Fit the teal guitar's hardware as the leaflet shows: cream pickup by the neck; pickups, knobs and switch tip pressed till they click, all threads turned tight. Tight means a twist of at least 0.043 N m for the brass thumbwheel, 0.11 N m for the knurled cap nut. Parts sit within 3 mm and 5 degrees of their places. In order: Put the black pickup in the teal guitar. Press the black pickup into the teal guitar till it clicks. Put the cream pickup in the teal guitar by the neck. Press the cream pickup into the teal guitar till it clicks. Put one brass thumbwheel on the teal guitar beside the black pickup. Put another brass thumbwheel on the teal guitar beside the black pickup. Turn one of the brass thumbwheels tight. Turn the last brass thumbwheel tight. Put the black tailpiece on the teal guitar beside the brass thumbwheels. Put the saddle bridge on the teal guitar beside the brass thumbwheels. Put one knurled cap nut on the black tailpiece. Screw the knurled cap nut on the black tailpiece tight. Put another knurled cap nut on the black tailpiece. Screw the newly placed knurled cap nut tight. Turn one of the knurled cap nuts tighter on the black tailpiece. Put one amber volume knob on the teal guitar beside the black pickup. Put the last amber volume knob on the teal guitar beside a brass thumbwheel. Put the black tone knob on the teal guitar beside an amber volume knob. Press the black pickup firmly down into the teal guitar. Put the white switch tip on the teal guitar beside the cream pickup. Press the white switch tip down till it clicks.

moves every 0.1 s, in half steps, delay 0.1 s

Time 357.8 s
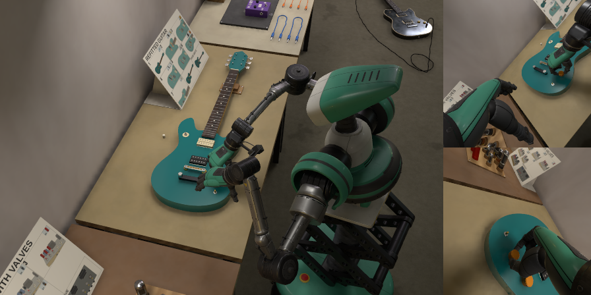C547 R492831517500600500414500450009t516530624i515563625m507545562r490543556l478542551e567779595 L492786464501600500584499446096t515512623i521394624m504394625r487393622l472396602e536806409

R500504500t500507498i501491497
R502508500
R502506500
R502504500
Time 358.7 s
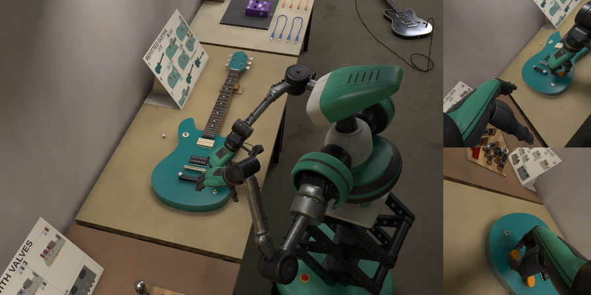C547 R492833517500600500414500450009t515530624i515563625m507545563r490543556l478542551e566780595 L491786464501600500584499446096t515512623i521394624m504394625r487393622l472396602e536806409

R500502500t504529489i506471487m500500501
R502504498m500501499
R502506498t508527489i500471486r500500499l501501499
R500508500i505472487
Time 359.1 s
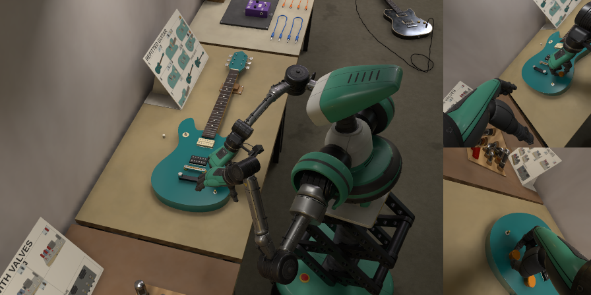C547 R492833517500600500414500450007t513531624i515562625m506545563r490543557l478541552e566780595 L492786464501600500584500446096t515512623i521394624m504394625r487393622l472396602e536806409

R500510500t507529488
R502512500
R502514500
R500516500
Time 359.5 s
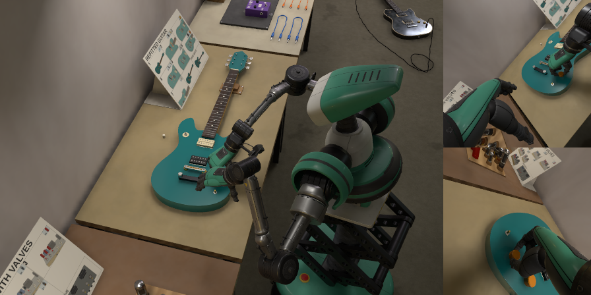C547 R492834517500600500414499450007t514532624i516562625m506545563r490543556l478542551e566780595 L492786464501600500584500446096t515512623i521394624m504394625r487393622l472396602e536806409

R500518500
R502520500
hold
hold
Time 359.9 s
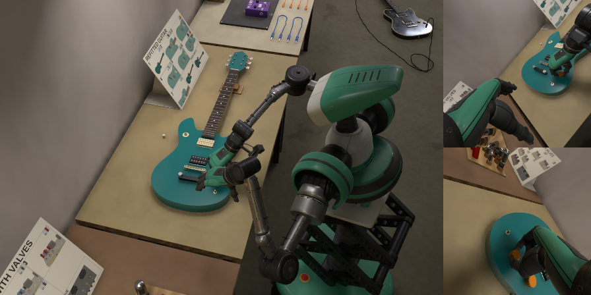C547 R492834517499600499413499450007t514532624i516562625m506545563r490543556l478542551e566781595 L492786464501600500584500446096t515512623i521394624m504394625r487393622l472396602e536806409

R502514500t504529488
R502510500
R500506500
R500502500
R502498500
R502494500
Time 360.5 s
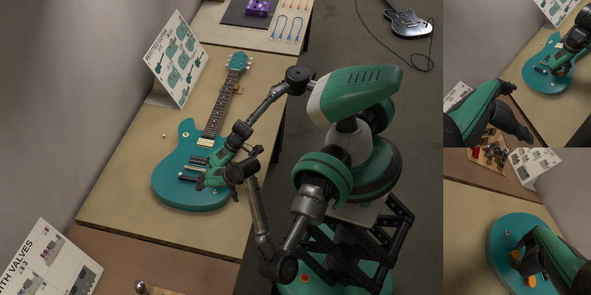C547 R492834517500600500413500450007t513531624i516562625m506545563r490543556l478542551e566780595 L492786464501600500584499446096t515512623i521394624m504394625r487393622l472396602e536806409

hold
hold
R502494500
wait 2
R502498500
Rt504522492i503478492
R502500500t501508498i501492498
Rt500499500i501500500
Rt500499500i500501500
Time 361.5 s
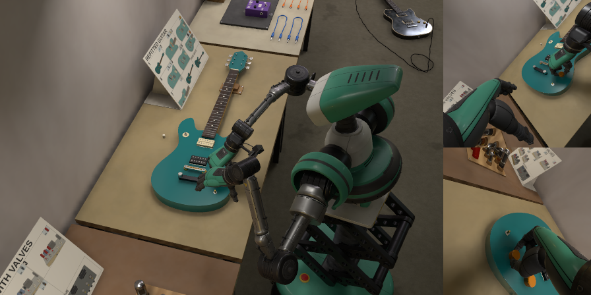C547 R492833517500600500414500450009t513531624i515563625m506545563r490543556l478542551e566780595 L492786464501600500584500446096t515512623i521394624m504394625r487393622l472396602e536806409

Rt500498500i500501500
R500500500t500498500i500501500
Rt501493500i500505500m500500502r500499501l500499501
Ri500508500m500501504r500497503
Rt502495500i500506500m500499505r500498506l501498505
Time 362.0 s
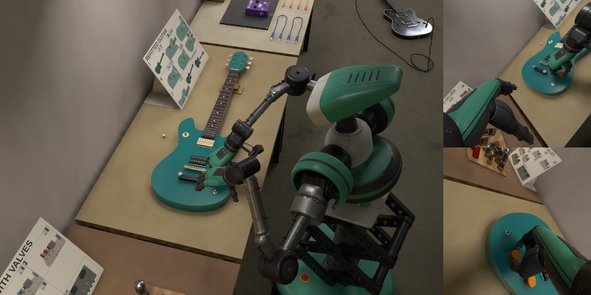C547 R492834517500600500414500450014t513527624i516566625m506545563r490543556l478542551e566780595 L492786464501600500584499446096t515512623i521394624m504394625r487393622l472396602e536806409

Ri499502500m500500506l500499504
R500496500t501500500m500499505r500500503
R500476500i500499500m500500502r500500502l500499504
R502450502m500500502r500500502l501499504
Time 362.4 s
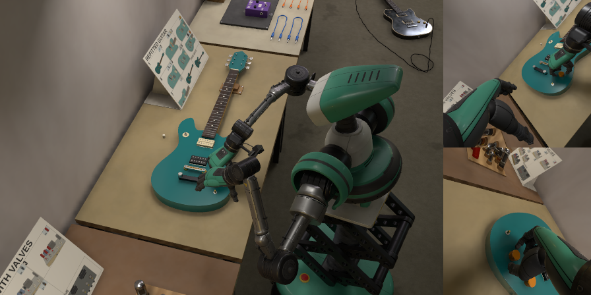C547 R492833517500600500414500450022t515522624i515572625m506545570r490540562l478540555e566780595 L492786464501600500584499446096t515512623i521394624m504394625r487393622l472396602e536806409

R511422517500504500500m500500502r500500502e513458513
R523412536500510500500r500500502
R542428570500520500500m500500502r500500502
R560460596500526500500
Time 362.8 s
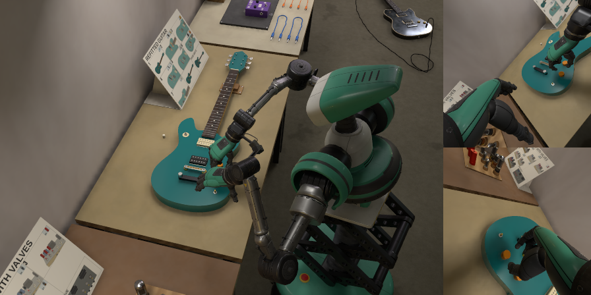C547 R494820520500600500412500452021t515522624i515571625m506544573r490540565l479539559e569773598 L491786464501600500584499446096t515512623i521394624m504394625r487393622l472396602e536806409

R570484615500530500500m500499501e580480595
R572494617500530498500e585486588
R572498617500532498500e591490580
R574502615500532498500e594498571
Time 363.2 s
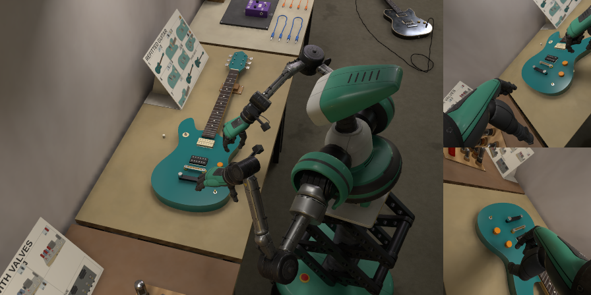C547 R509815543499600500404499472020t515522624i515571625m506543574r490540566l479539559e588769619 L492786464501600500584499446096t515512623i521394624m504394625r487393622l472396602e536806409

R574500617500532498500e603502565
R574502617500532498500e607508558
R572500617500532498500e612508548
R572502617500530498500
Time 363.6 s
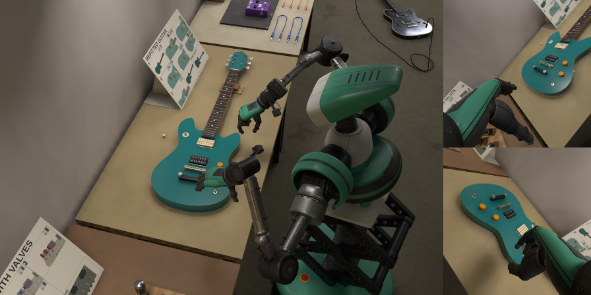C547 R521815563499600500400499492020t515522624i515571625m506543574r490540566l479539559e604770629 L492786464501600500584500446096t515512623i521394624m504394625r487393622l472396602e536806409

R574500617500530498500
R574502617500532496500
R574500617502532496500
R574502617502532498500
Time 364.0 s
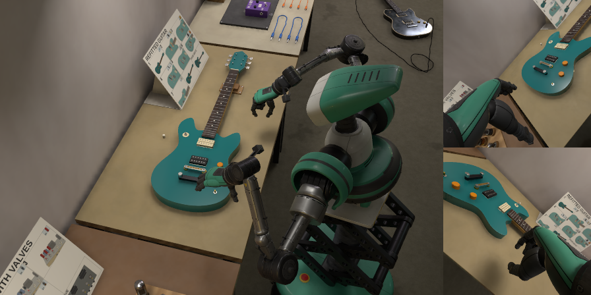C547 R538815589499600499401499516020t515522624i515571625m506543574r490540566l479539559e634776635 L492786464501600500584500446096t515512623i521394624m504394625r487393622l472396602e536806409

R574502617500532498500
R574502617500532498500
R574500617500532498500
R574500615502532498500
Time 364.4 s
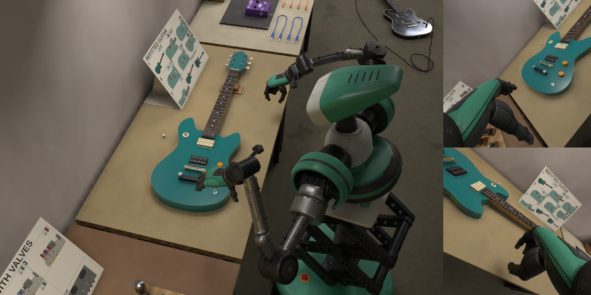C547 R550815609499600500406500535020t515522624i515571625m506543574r490540566l479539559e652781634 L492786464501600500584499446096t515512623i521394624m504394625r487393622l472396602e536806409

R572500613500530498500
R567502606500528498500
R556500589500524498500
R544500568502520498500
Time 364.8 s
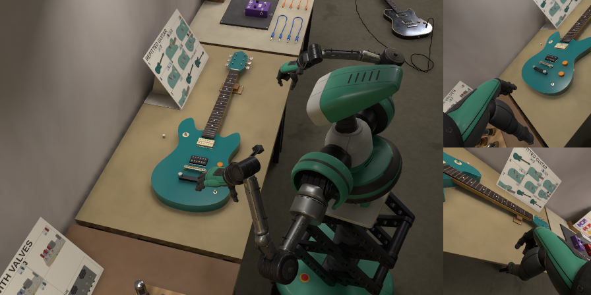C547 R565815632500600499415500553020t515522624i515571625m506543574r490540566l479539559e668786627 L492786464501600500584500446096t515512623i521394624m504394625r487393622l472396602e536806409

R530500549502514500500
R521500534502510500500e515510493
R512498519e506508497
Re502504500
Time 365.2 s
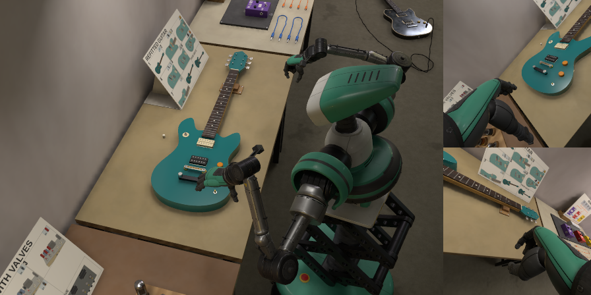C547 R572815643500600500422500562020t515522624i515571625m506543574r490540566l479539559e674788624 L492786464501600500584500446096t515512623i521394624m504394625r487393622l472396602e535806409

hold
hold
hold
hold
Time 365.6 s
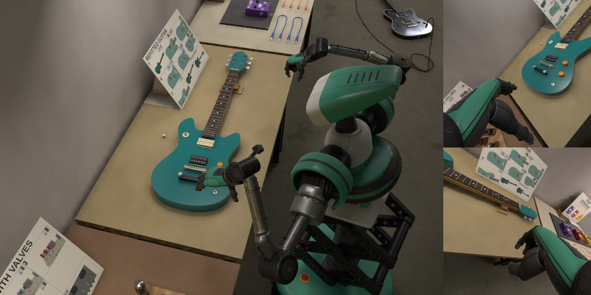C547 R572815644500600500422500563020t515522624i515571625m506543574r490540566l479539559e674788624 L492786464501600500584500446096t515512623i521394624m504394625r487393622l472396602e535806410

hold
R500500500 B500496503
B501490508
B503482515
B504475522
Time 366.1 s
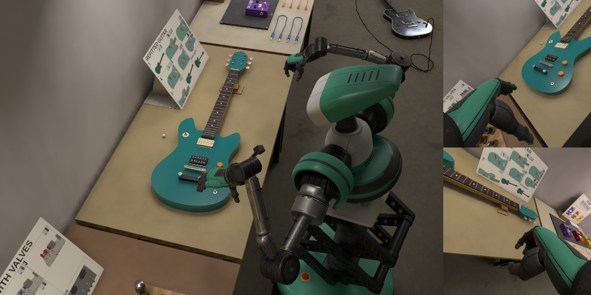C547 R571815645500600501421499562020t515522624i515571625m506543574r490540566l479539559e673788626 L493786464501600500585500447096t515512623i521394624m504394625r487393622l472396602e537806410

B505467529
B507460534
B508454539
B509448545
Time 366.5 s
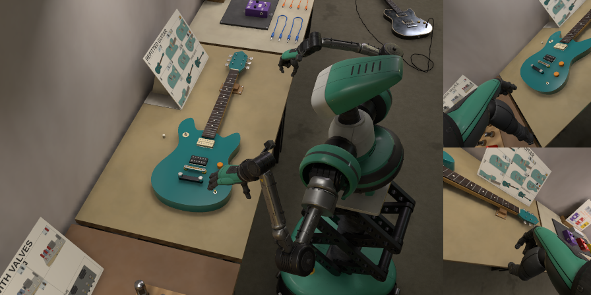C547 R564815655500600501416500554020t515522624i515571625m506543574r490540566l479539559e667788646 L504786467501600500590500456096t515512623i521394624m504394625r487393622l472396602e554806418

B510443550
B512438554
B513434558
B514430561
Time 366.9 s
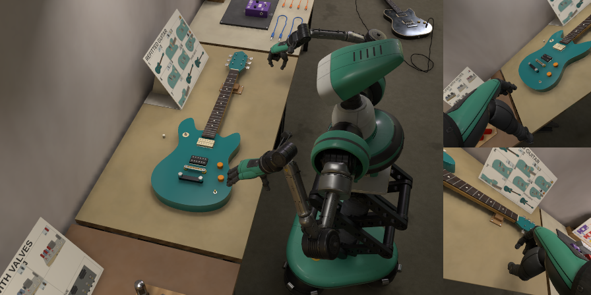C547 R552815668500600501409500541020t515522624i515571625m506543574r490540566l479539559e655788675 L520786474501600500595500469096t515512623i521394624m504394625r487393622l472396602e576806433

B514427563
B514426564
B515425566
B515425566
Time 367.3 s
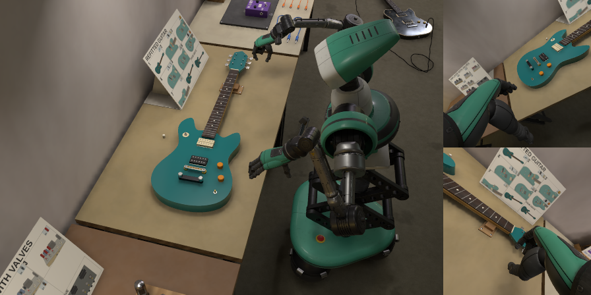C547 R537815680500600500403500526020t515522624i515571625m506543574r490540566l479539559e640788699 L536786484500600500599500485096t515512623i521394624m504394625r487393622l472396602e594806448

B515425565
B514426563
B514428562
B513432560
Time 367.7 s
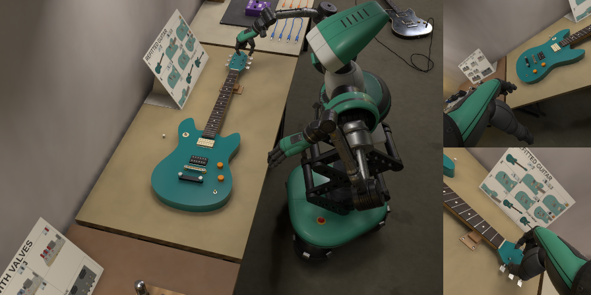C547 R517815691500600500400500508020t515522624i515571625m506543574r490540566l479539559e615788728 L551786497500600500600500503096t515512623i521394624m504394625r487393622l472396602e616806473

B512436556
B511440552
B510445548
B509450543
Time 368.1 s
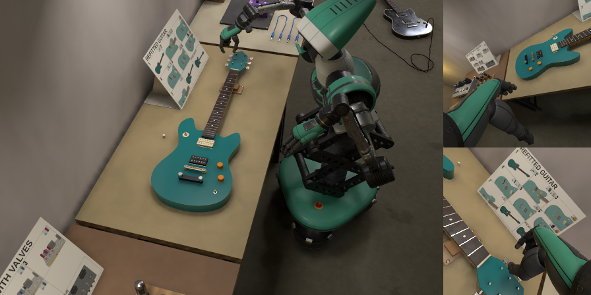C547 R499815697500600500400500493020t515522624i515571625m506543574r490540566l479539559e590788750 L562786511500600500598500518096t515512623i521394624m504394625r487393622l472396602e630806498

B507456537
B506463532
B505471526
B504478519
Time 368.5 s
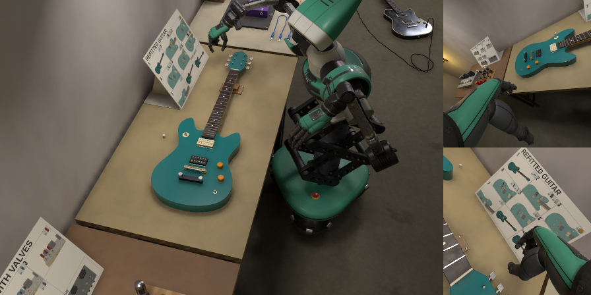C547 R485815700500600500402500482020t515522624i515571625m506543574r490540566l479539559e567788764 L569786522500600500596500529096t515512623i521394624m504394625r487393622l472396602e639806519

B502486512
hold
hold
hold
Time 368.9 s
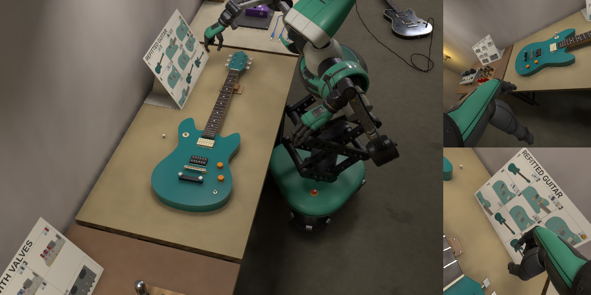C547 R482815701500600500402500480020t515522624i515571625m506543574r490540566l479539559e563788766 L570786524500600500595500531096t515512623i521394624m504394625r487393622l472396602e640806523

hold
hold
hold
hold
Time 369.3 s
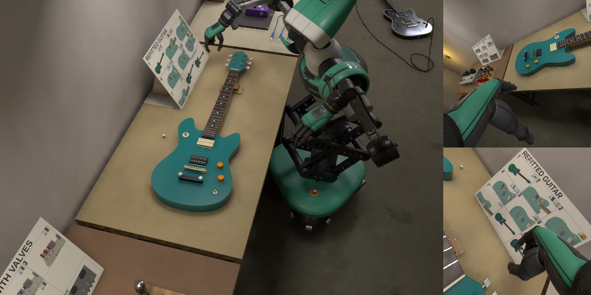C547 R483815700500600500402500480020t515522624i515571625m506543574r490540566l479539559e563788766 L570786524500600500595499531096t515512623i521394624m504394625r487393622l472396602e640806523

hold
R500500522t500497500i500503500
R500500548500502500500
R501500580
